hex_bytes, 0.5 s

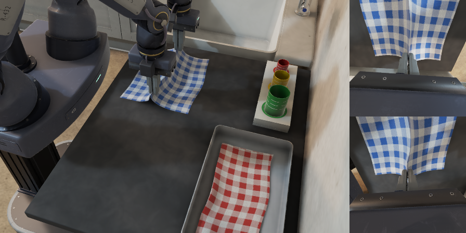R -56 627 684, 0 100 0, 94 0 -33, 2. L 13 627 879, 0 100 0, -94 0 33, 2. Base. Camera 676, 0 73 68, 100 0 0

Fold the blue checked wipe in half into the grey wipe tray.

67E8BB5857477FC7FDFFF9797445878B17FA802FFF800800800
